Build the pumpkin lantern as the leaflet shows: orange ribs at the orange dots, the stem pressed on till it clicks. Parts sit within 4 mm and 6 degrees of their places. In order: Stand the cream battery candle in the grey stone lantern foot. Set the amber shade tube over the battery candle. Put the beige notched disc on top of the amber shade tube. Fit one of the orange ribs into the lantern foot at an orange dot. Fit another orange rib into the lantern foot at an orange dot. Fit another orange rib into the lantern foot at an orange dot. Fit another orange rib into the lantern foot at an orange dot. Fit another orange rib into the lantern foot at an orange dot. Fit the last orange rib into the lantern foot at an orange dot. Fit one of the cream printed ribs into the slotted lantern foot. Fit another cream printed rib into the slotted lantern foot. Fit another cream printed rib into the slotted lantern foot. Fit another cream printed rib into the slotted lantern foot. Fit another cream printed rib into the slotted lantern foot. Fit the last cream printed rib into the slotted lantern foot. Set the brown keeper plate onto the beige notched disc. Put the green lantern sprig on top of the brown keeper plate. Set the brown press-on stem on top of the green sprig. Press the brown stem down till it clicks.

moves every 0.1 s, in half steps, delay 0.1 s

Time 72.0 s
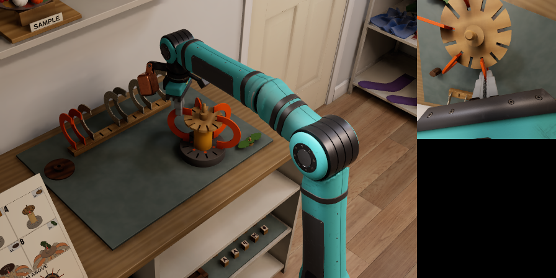C541 R489758577501600499472499404003

hold
R502500499500500500515
R502498499
hold
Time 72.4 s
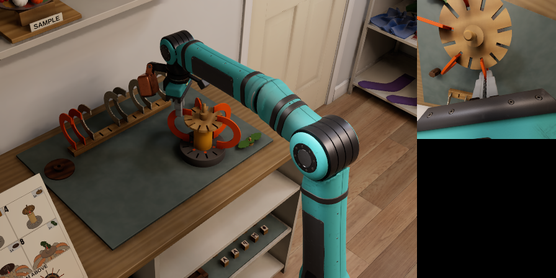C541 R489758577501600499472500404017

hold
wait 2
R499484498
R496472499
R485464500500502500500
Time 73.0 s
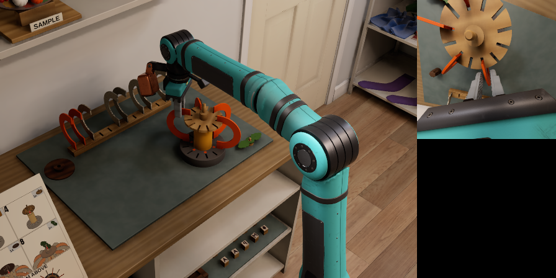C541 R489756577501600499472500404018

R470466498500504500500
R444472494500510500500
R419480489502514501500
R391492483501520502500
